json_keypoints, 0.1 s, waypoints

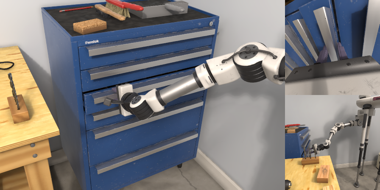R 566 745 65, 69 67 -29, 21 20 96, 31. Camera -328 404 628, 83 22 -51, 27 -96 3
{"arm": {"points": [483.5, 664.9, 98.9, 561.1, 739.8, 40.2, 571.5, 749.9, 88.9]}}

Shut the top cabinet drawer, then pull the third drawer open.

{"arm": {"points": [380.4, 562.9, 100.6, 457.9, 638.0, 44.2, 467.1, 646.8, 83.8]}}
